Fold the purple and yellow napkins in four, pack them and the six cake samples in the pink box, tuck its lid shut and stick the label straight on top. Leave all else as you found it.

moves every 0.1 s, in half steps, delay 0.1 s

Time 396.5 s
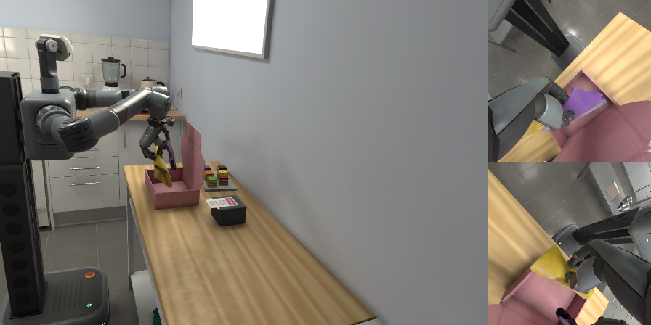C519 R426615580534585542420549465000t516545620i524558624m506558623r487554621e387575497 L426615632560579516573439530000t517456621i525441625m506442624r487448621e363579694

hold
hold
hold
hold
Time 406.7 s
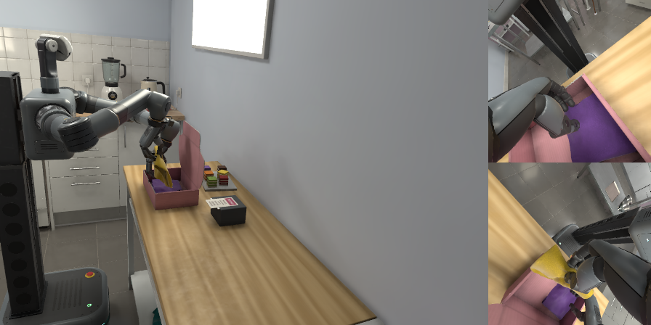C519 R426615580534585542420549465000t516545620i524558624m506558623r487554621e387575497 L416650630526596512585472544027t517475624i525432624m506431625r485431621e363596690

L494474499
L494474499t500502500i500498500m500498500r500498500
L493472504499500496500
L492468513497502492500t500502500i500498500m500498500r500498500
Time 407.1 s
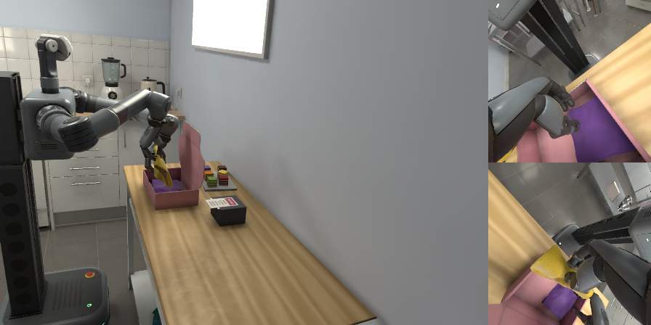C519 R426615580534585542420549465000t516545620i524558624m506558623r487554621e387575497 L415645630526596512585471544029t517476623i526431624m506430624r485430621e363594691

L489466517497502492500e488482525
L489466517499502491500t500502500i500498500m500498500r500498500e486480526
L489466517499502491500
R500500500 L491470516497502492500
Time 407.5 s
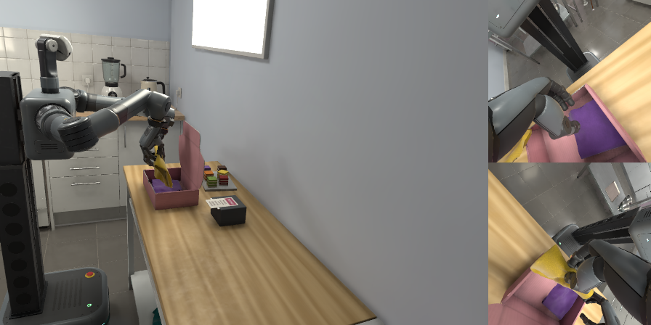C519 R426615581534585542420549465000t516545620i524558624m506558623r487554621e387575497 L413637633533594510584466543033t516478623i526429624m506428624r485428621e360590697

L494482509
hold
hold
hold
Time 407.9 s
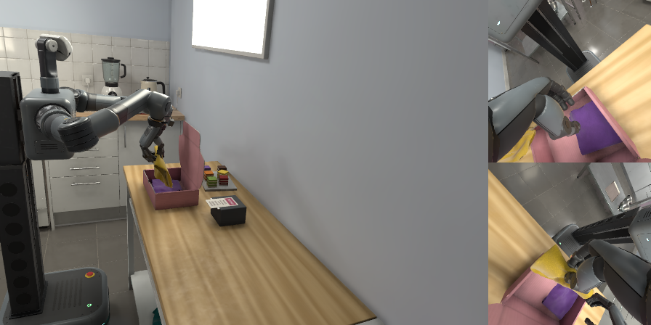C519 R426615581534585542420549465000t516545620i524558624m506558623r487554621e387575497 L412634635535593509583465543034t516478623i526428624m506428624r485427621e358589700

hold
hold
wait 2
R501500504 L499496506
R498500530499500498500 L487486530498496497500t500503500i500498500m500498500r500498500
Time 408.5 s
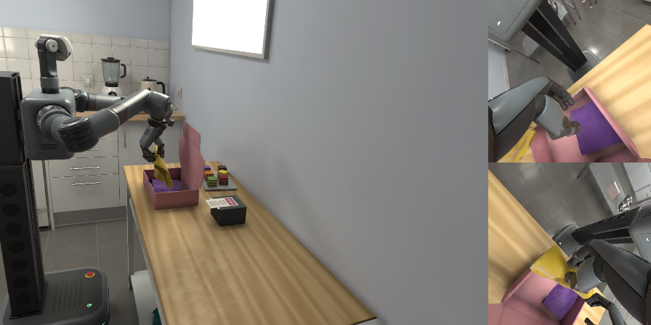C519 R426615581534585542420549465000t516545620i524558624m506558623r487554621e387575497 L412634635535593509583465543034t516478623i526428624m506428624r485427621e358589700

R497498557498502494500 L476476557495492496500i500497500m500497500r500497500
R496498573497504492500 L468472572493492497500t500505500i500495500m500495500r500495500
R494498574496504493500 L467470573492492496500t500502500i500498500m500498500r500498500
R496498570497504495500 L467470570492490496500t500505500i500495500m500495500r500495500e435484550
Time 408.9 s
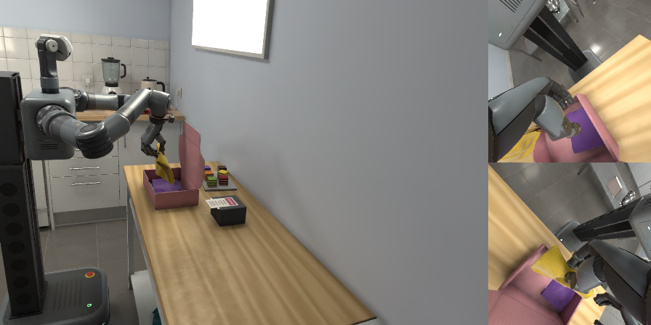C519 R426615593537584539421551465000t516545620i524558624m506558623r487554621e395581504 L407629647537593507580464549042t516482623i526424625m506424624r485424621e350588709

R498498569498502494500 L469472569493490497500t500502500i500498500m500498500r500498500e431478548
R496500570499504491500 L468478567496490498500t500505500i500495500m500495500r500495500e433484540
R493502572498504489500 L466486568496490498500t501502500i500498500m500499500r500498500e432490535
R493500572499504488500e530504564 L468488567498488497500t501505500i500496500m500496500r500496500e431484529
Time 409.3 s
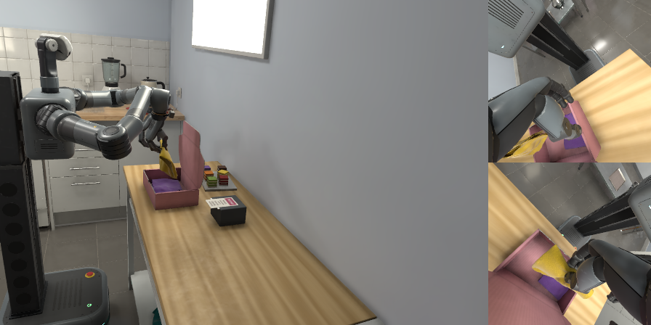C519 R425615608543583536423555466000t516545620i524558624m506558623r487554621e405585518 L400623662540592505575464556049t516486623i527420625m506420624r484420621e335585720

R491502573499504488500e526488564 L465488567499488498500t500502500i500498500m500498500r500499500
R492500570499504488500e523484567 L465488567497488499500t500505500i500496500m500495500r500496500
R492504563499504491500e518496560 L466492561497490499500m500497500
R496500541 L479494538499494498500
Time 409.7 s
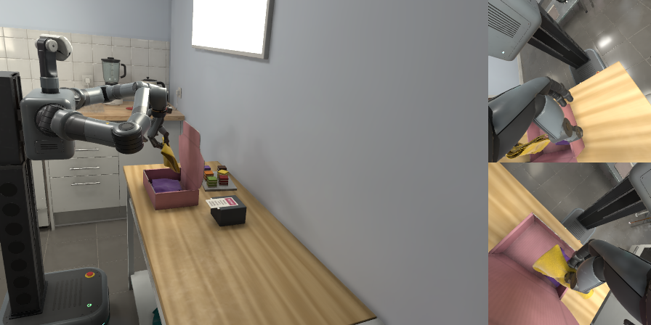C519 R424616624551579534427560468000t516545620i524558624m506558623r487554621e412585533 L392620676541591507568464564057t517490624i527417625m506416624r484417621e319581726

L494498513
hold
R501500494502500499500
L501500497
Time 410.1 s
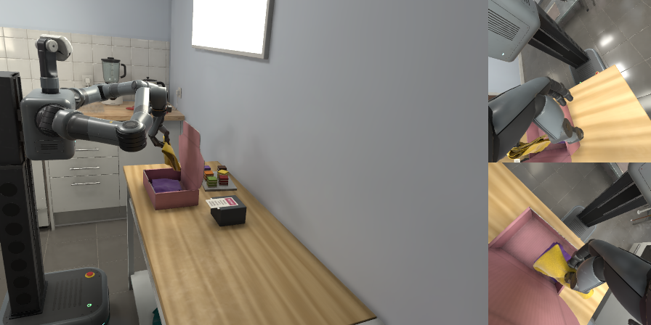C519 R424616627552579533428561468000t516545620i524558624m506558623r487554621e413584538 L391620680541591507567464565060t517491624i527416625m506415624r484415621e313580727

L498500501
R499500503
hold
hold
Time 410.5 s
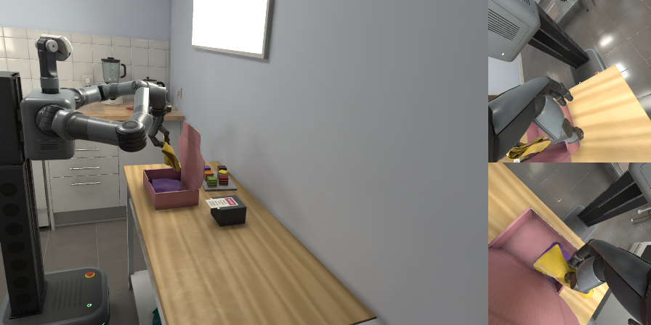C519 R424616627552578534428562468000t516545620i524558624m506558623r487554621e413584538 L391620680541591507567464565060t517491624i527416625m506415624r484415621e313580727

R499500498
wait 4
R500500500
hold
R501502502
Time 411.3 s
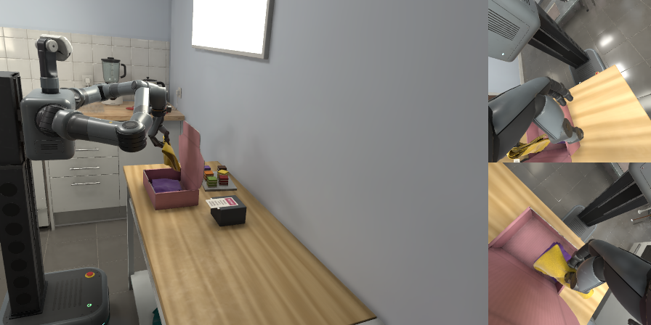C519 R424616627552578534428562468000t516545620i524558624m506558623r487554621e413584538 L391620680541591508567464565060t517491624i527416625m506415624r484415621e313580727

R507512503502500496500
R513522506503500491500
R516528506506500487500
R514528507506498487500
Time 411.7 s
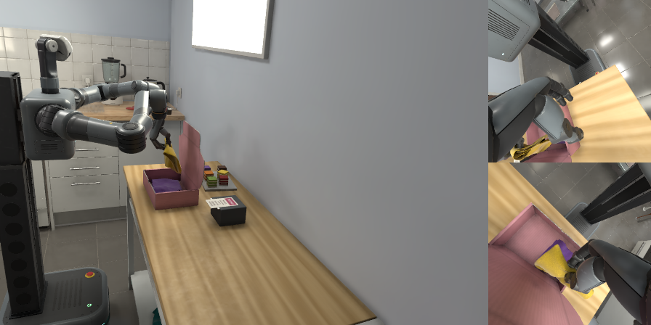C519 R426619628556575535431566470000t516545620i524558624m506558623r487554621e413586538 L391620680541591508567464565060t517491624i527416625m506415624r484415621e313580727

R516528506506500487500
R516526506507500488500
R511526505505500489500
R505526504503500491500
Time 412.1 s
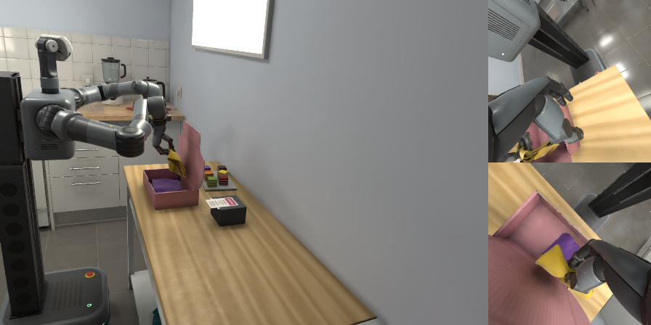C519 R430625630562568538437573472000t516545620i524558624m506558623r487554621e412589536 L391620680541591508567464565060t517491624i527416625m506415624r484415621e313580727

R505524504504500492500
R505524504503500493500
R504526502503500493500
R504526502504500492500
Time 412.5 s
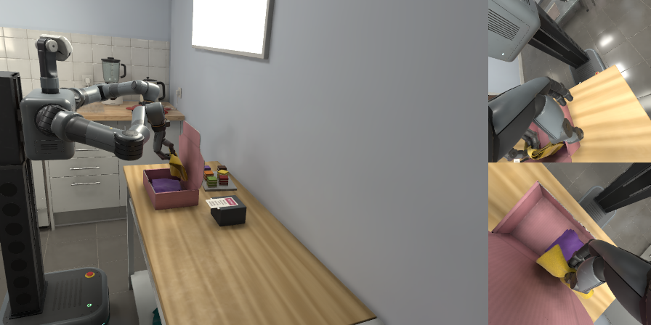C519 R431630631566564540442577474000t516545620i524558624m506558623r487554621e412591535 L391620680541591508567464565060t517491624i527416625m506415624r484415621e313580727

R504524502504500492500
R504524502503500493500
R498520501
R493514497500500500500
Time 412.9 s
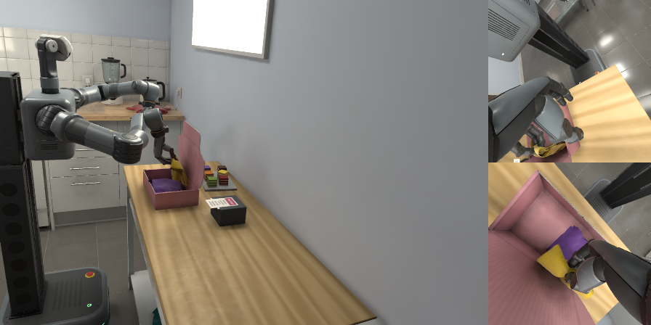C519 R432636631569559541446580476000t516545620i524558624m506558623r487554621e411594534 L391620680541591508567464565060t517491624i527416625m506415624r484415621e313580727

R491512497499500503500
R491512497498500504500
R491514497498500504500
R491514497498500504500
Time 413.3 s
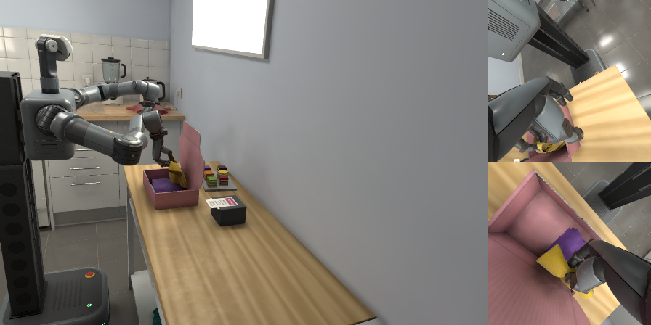C519 R430638631568561541444579475000t516545620i524558624m506558623r487554621e410596534 L391620680541591508567464565060t517491624i527416625m506415624r484415621e313580727

R489512498498500504500
R489512498498500504500
R491512497497500507500
R492514496497500509500
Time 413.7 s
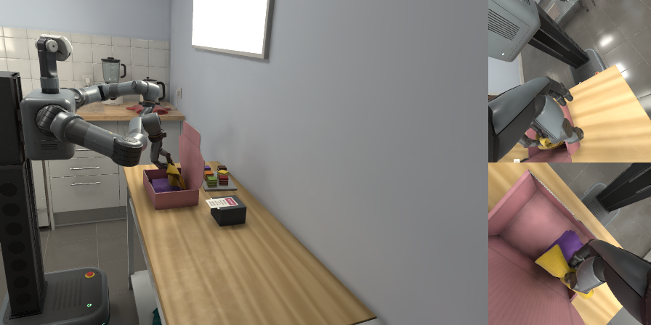C519 R427642630566564540441577474000t516545620i524558624m506558623r487554621e410597534 L391620680541591508567464565060t517491624i527416625m506415624r484415621e313580727

R493514497495500511500
R492514498495500511500
R492514498495500511500
R491514497495500511500
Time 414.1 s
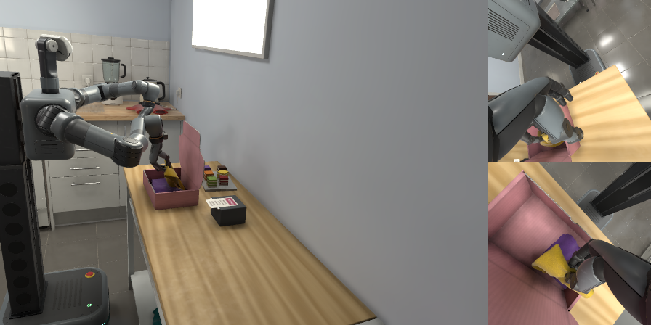C519 R426645629561570537436571471000t516545620i524558624m506558623r487554621e410598535 L391620680541591508567464565060t517491624i527416625m506415624r484415621e313580727

R491514497495500511500
R492516498497500509500
R493516497496500512500
R493514497495500511500
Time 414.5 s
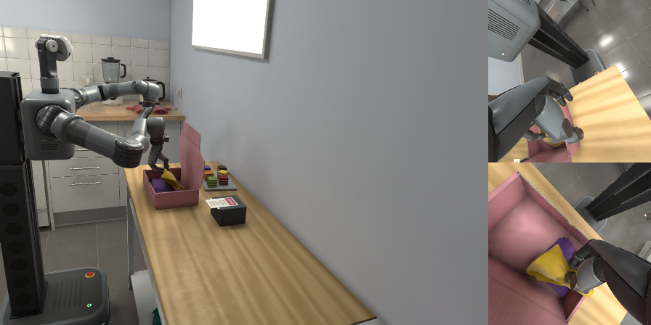C519 R423649629555576535430565469000t516545620i524558624m506558623r487554621e410599536 L391620680541591508567464565060t517491624i527416625m506415624r484415621e313580727

hold
R497502499
R499500498
hold
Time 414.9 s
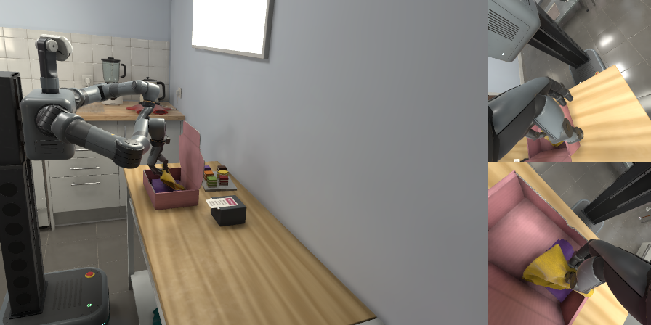C519 R423650629552578534428562468000t516545620i524558624m506558623r487554621e410599536 L391620680541591508567464565060t517491624i527416625m506415624r484415621e313580727

hold
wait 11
R503486501502504496500
R507474503503508491500
R507468503504508488500
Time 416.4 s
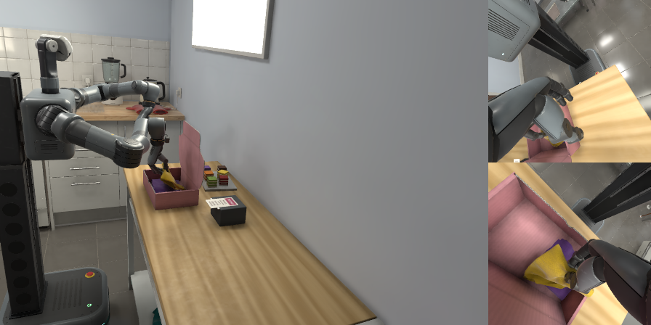C519 R423648629555577533429564470000t516545620i524558624m506558623r487554621e410599536 L391620680541591508567464565060t517491624i527416625m506415624r484415621e313580727

R507468503506508487500
R507468503506508487500
R507470503505510489500
R510476508504514488500
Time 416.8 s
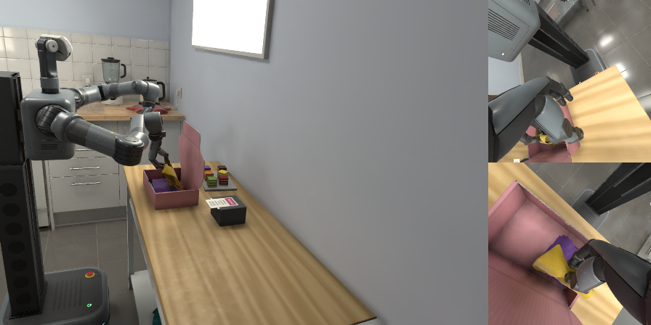C519 R425641629564570532434571477000t516545620i524558624m506558623r487554621e411597536 L391620680541591508567464565060t517491624i527416625m506415624r484415621e313580727

R514482510504520488500
R515486512502522489500
R515488512502522489500
R514488510502522489500
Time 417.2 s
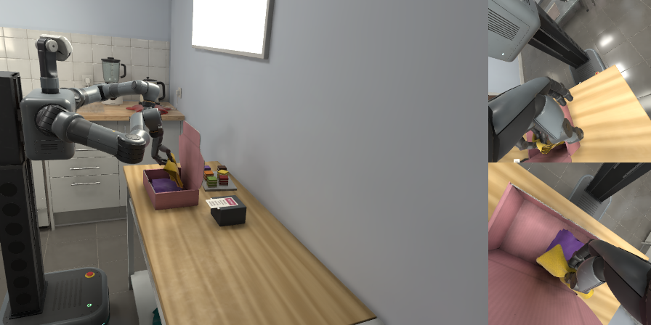C519 R429637631574563523437577488000t516545620i524558624m506558623r487554621e412596539 L391620680541591508567464565060t517491624i527416625m506415624r484415621e313580727

R513488508502522489500
R506496506501514494500
R497508499500504500500
R493514497499500503500
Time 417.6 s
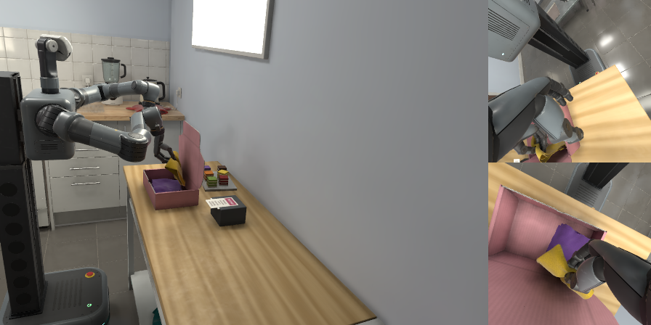C519 R431635632580559514441581497000t516545620i524558624m506558623r487554621e413596543 L391620680541591508567464565060t517491624i527416625m506415624r484415621e313580727

R492516496499500506500
R492516498
R492514498501500504500
R492514498501500504500
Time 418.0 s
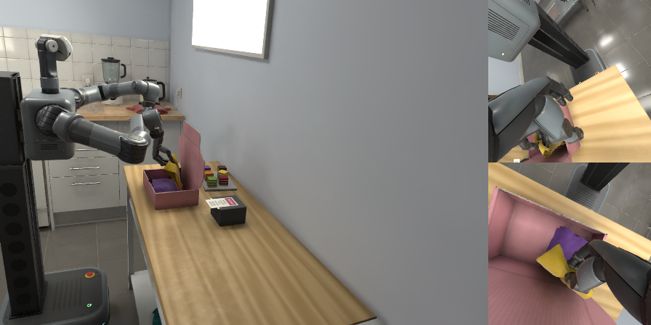C519 R429639632578561514439579496000t516545620i524558624m506558623r487554621e412597543 L391620680541591508567464565060t517491624i527416625m506415624r484415621e313580727

R493514497501498504500
R493514497500496507500
R492514496499496510500
R492514496498496511500
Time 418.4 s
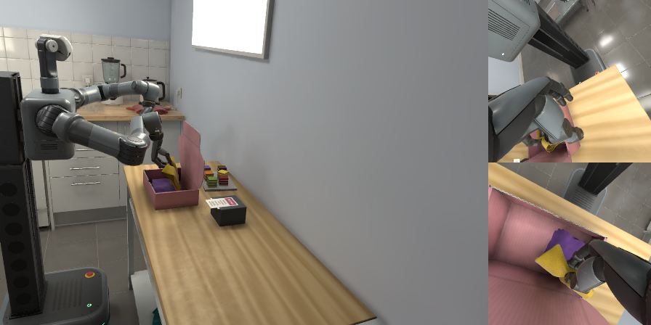C519 R427642631574565515435576495000t516545620i524558624m506558623r487554621e412599542 L391620680541591508567464565060t517491624i527416625m506415624r484415621e313580727

R492514496498494511500
R491514497499494513500
R492516496499494513500
R492516496498494511500
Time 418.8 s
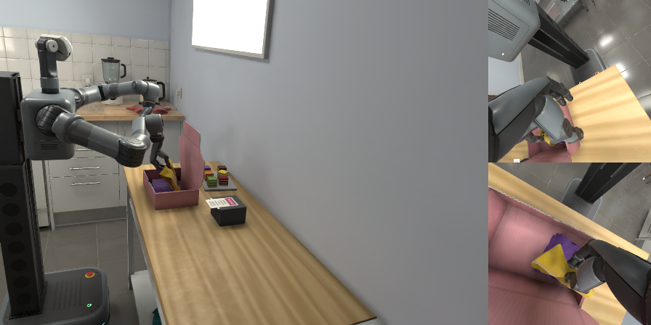C519 R425646630568572517429569492000t516545620i524558624m506558623r487554621e411600541 L391620680541591508567464565060t517491624i527416625m506415624r484415621e313580727

R492514496498494511500
R492514496501496512500
R493514497499496510500
R496508498499496506500
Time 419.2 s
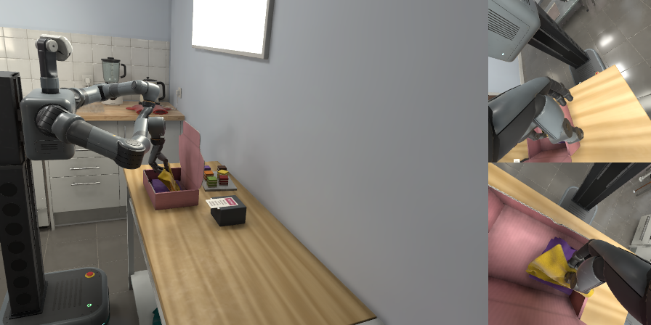C519 R423649629561577519423563488000t516545620i524558624m506558623r487554621e411601540 L391620680541591508567464565060t517491624i527416625m506415624r484415621e313580727

R499502498499498503500
hold
hold
hold
R496508498497498507500
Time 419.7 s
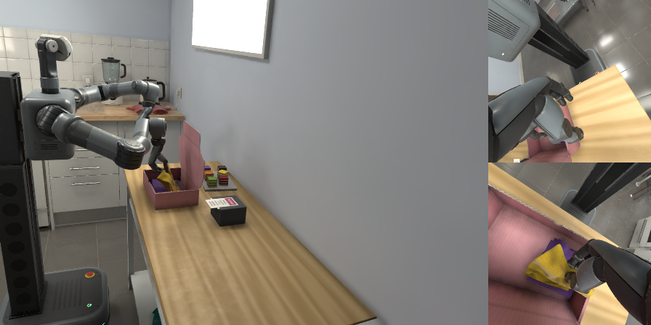C519 R423650629559579520422561487000t516545620i524558624m506558623r487554621e410601539 L391620680541591508567464565060t517491624i527416625m506415624r484415621e313580727

R492514496497494514500
R492516496497492517500
R492516496497494517500
R492516496496494515500
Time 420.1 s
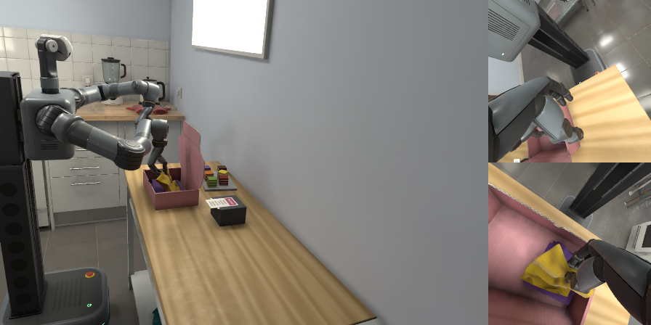C519 R421653629551583520418555483000t516545620i524558624m506558623r487554621e410602540 L391620680541591508567464565060t517491624i527416625m506415624r484415621e313580727

R492516496496494515500
R492516496497494517500
R492514496498494516500
R495510496499496510500
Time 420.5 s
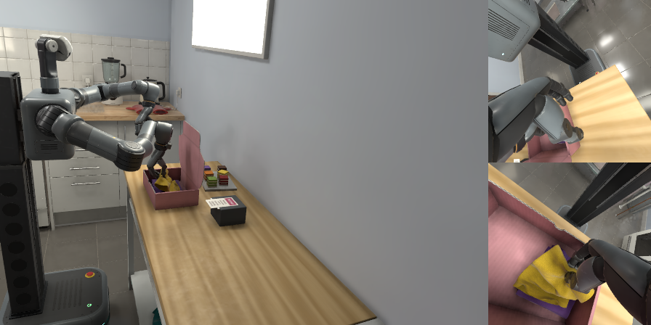C519 R419656628540590520413544478000t516545620i524558624m506558623r487554621e410604541 L391620680541591508567464565060t517491624i527416625m506415624r484415621e313580727

hold
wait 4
R502500499
hold
hold
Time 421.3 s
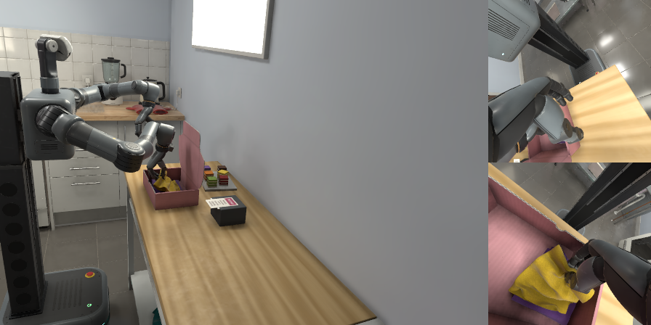C519 R419658627536591520411540476000t516545620i524558624m506558623r487554621e410604541 L391620680541591508567464565060t517491624i527416625m506415624r484415621e313580727

hold
R499504498498498504500
R496506498496494508500
R496508498497494509500
R494508499498494511500
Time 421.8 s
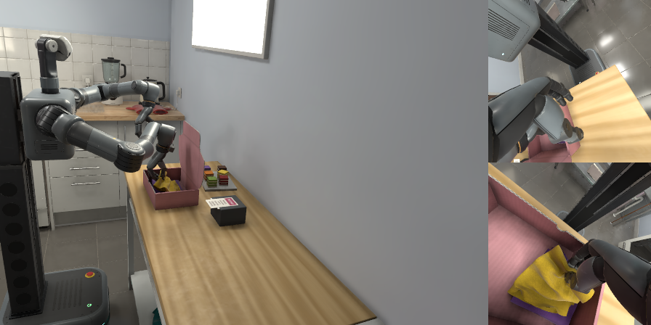C519 R418658627533593520411537474000t516545620i524558624m506558623r487554621e410604541 L391620680541591508567464565060t517491624i527416625m506415624r484415621e313580727

R496508498498494511500
R496506498497494509500
R497504499
R497502499
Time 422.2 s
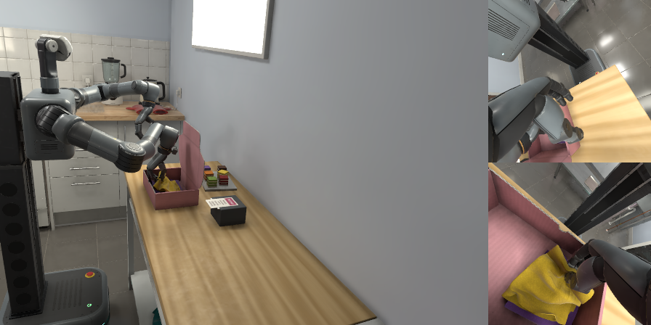C519 R417660626524595519410529469000t516545620i524558624m506558623r487554621e410605543 L391620680541591508567464565060t517491624i527416625m506415624r484415621e313580727

hold
hold
hold
R498500497499498503500
R496502493499496503500
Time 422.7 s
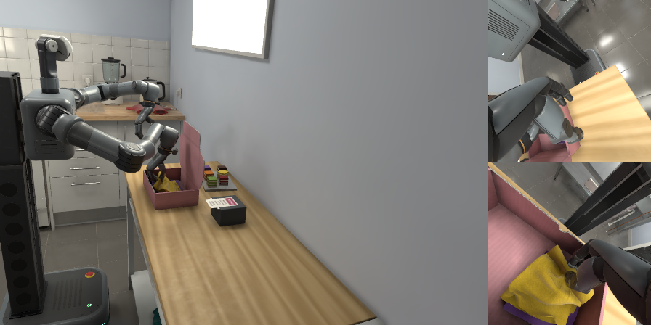C519 R417661626524595519410529469000t516545620i524558624m506558623r487554621e410605543 L391620680541591508567464565060t517491624i527416625m506415624r484415621e313580727

R496502493499496503500
R496502493498496504500
hold
R497500499
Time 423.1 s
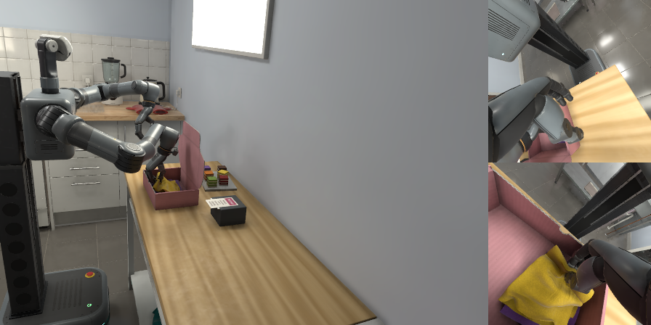C519 R416661625521596519410526466000t516545620i524558624m506558623r487554621e410606543 L391620680541591508567464565060t517491624i527416625m506415624r484415621e313580727

hold
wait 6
R500498500t504516493i499486495m500495498
R501498502t503512495i499489496m500496499
R504498502t502507497i499492497m500498499r500501500
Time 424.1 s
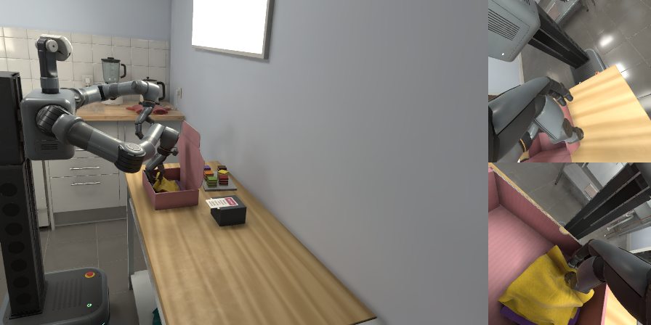C519 R415661625520596518410526465000t516545621i524558624m506558623r487554621e410606543 L391620680541591508567464565060t517491624i527416625m506415624r484415621e313580727

Rt501496501i500498499m500501500r500505500
R504500502t501487503i500505500m500505501r499508500
R504500502i500504500m500503501r499506500
R503498501t501485502i501509501m500507501r499508500
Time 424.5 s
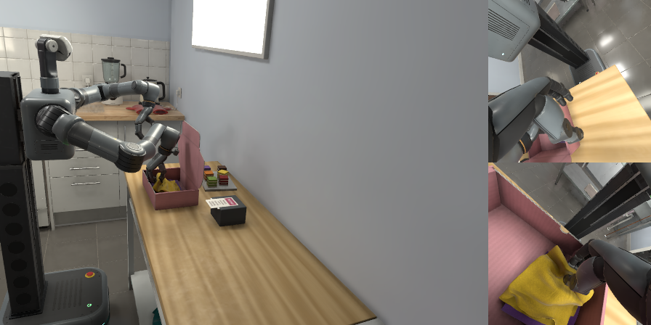C519 R416661625520596518410526465005t517538622i525559624m506560624r486559621e410605543 L391620680541591508567464565060t517491624i527416625m506415624r484415621e313580727

R503498501t500494501i500503501m500502501r500503500
R504498502t500493500i501506500m500506500r499507500
hold
R501500502
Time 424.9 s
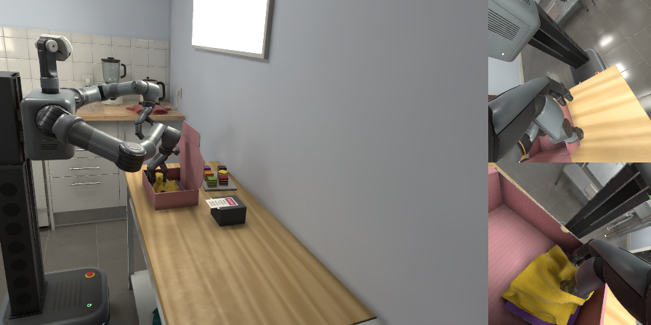C519 R417660626520596518410526465022t517528624i525566625m506565625r486566621e410605544 L391620680541591508567464565060t517491624i527416625m506415624r484415621e313580727

hold
hold
hold
R499494498498500504500m500501500
R499488498498500508500i500501500
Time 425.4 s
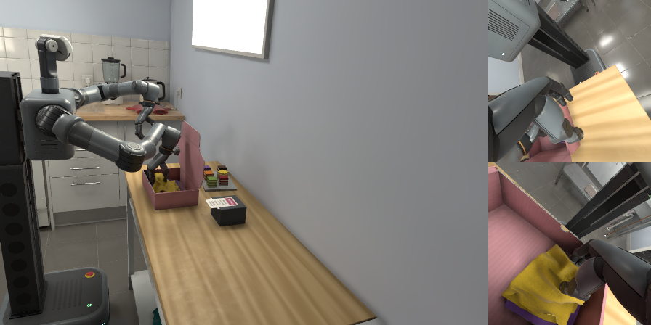C519 R417660626520596518410526465026t517525623i525568624m506568624r485569621e410605544 L391620680541591508567464565060t517491624i527416625m506415624r484415621e313580727

R500484500497500509500
R497484499495500511500t500499500r500501500
R497486499497500509500
R499486498497500509500
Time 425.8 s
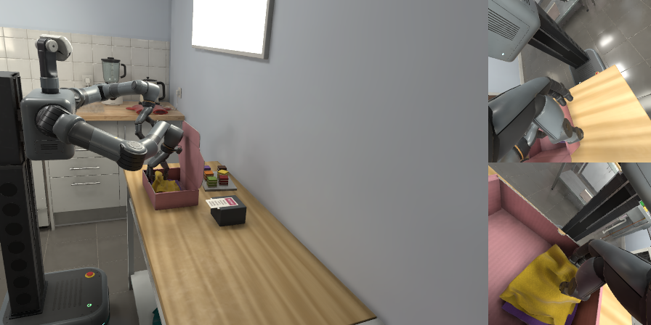C519 R417658626514598516408519465027t517525623i526569624m506569624r485569621e411604546 L391620680541591508567464565060t517491624i527416625m506415624r484415621e313580727

R501480497e507480503
R501476497e508470497
R501474497e507472496
R501474497e506476494
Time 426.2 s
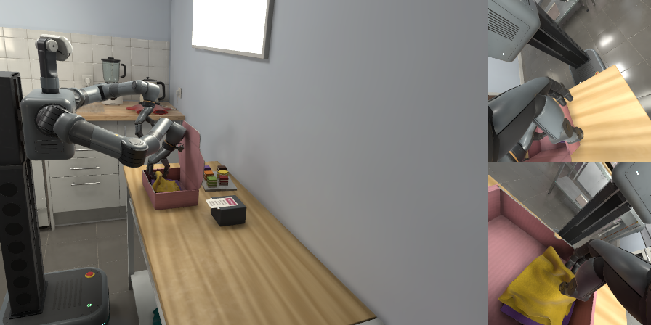C519 R417653625510598515408514464028t517525623i526569624m506569624r485570621e412601546 L391620680541591508567464565060t517491624i527416625m506415624r484415621e313579727

R501474497e505480497
R502476496
R502484499
hold
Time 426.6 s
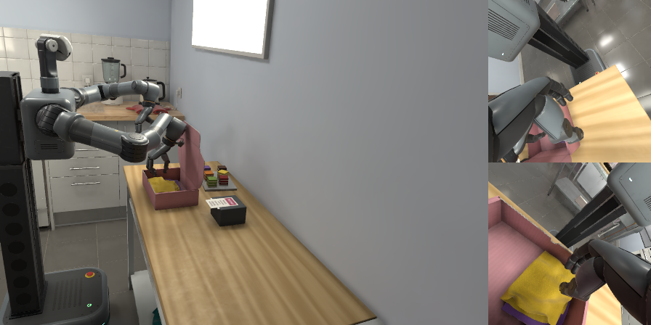C519 R417648624510598515408514465028t517525623i526569624m506569624r485570621e413596545 L391620680541591508567464565060t517491624i527416625m506415624r484415621e313579727

hold
hold
R507506486501500494500r500499500
R516510473503500491500t500501500i500499500
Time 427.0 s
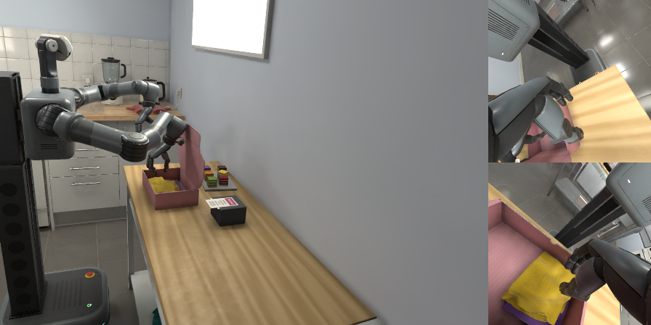C519 R417647624510598515408515464028t517525623i526569624m506569624r485570621e413596545 L391620680541591508567464565060t517491624i527416625m506415624r484415621e313579727

R520510465504500488500
R520510465506500487500m500499500
R518512466506500487500t500504500
R518512469505500489500t499500500
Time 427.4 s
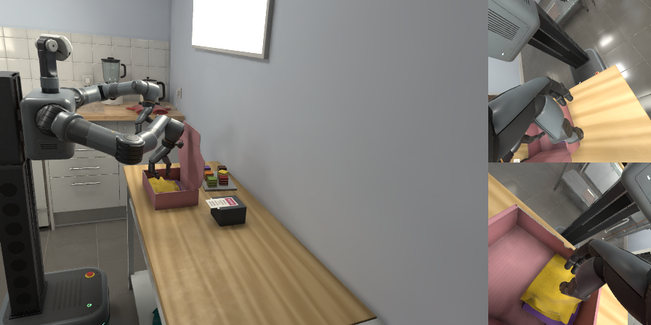C519 R422650617519596518410525465026t517525623i525568624m506568624r485569621e411596537 L391620680541591508567464565060t517491624i527416625m506415624r484415621e313579727

R515520476503500493500t500499500
R512528482t500498500
R510532486
R508530487
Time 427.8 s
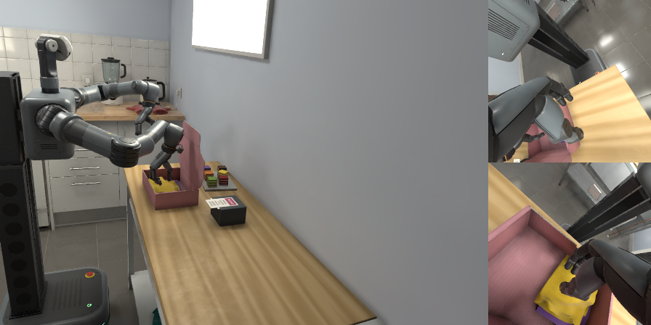C519 R425655612523595520411529466026t517525623i525568624m506568624r485569621e409597531 L391620680541591508567464565060t517491624i527416625m506415624r484415621e313579727

R503524491
R499518496
R496514498
R494514499
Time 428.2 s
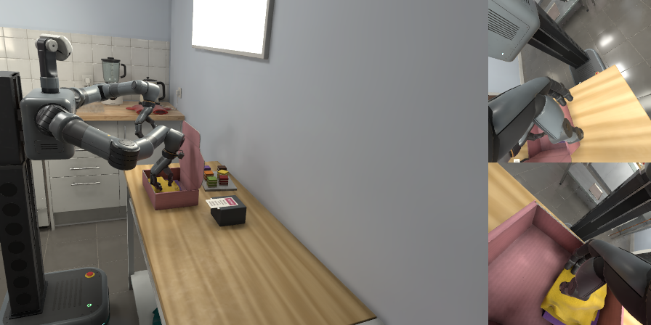C519 R425660610523595520411529466026t517525623i525568624m506568624r485569621e409599530 L391620680541591508567464565060t517491624i527416625m506415624r484415621e313579727

hold
hold
hold
R493500497
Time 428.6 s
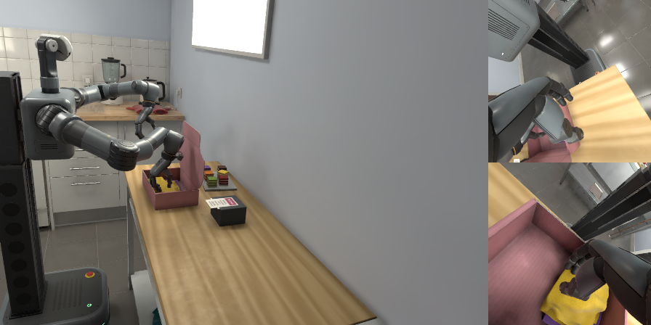C519 R425661610523595520411529466026t517525623i525568624m506568624r485569621e408599530 L391620680541591508567464565060t517491624i527416625m506415624r484415621e313579727

R489500495
R487500494
R486500493m500501500
R486500493
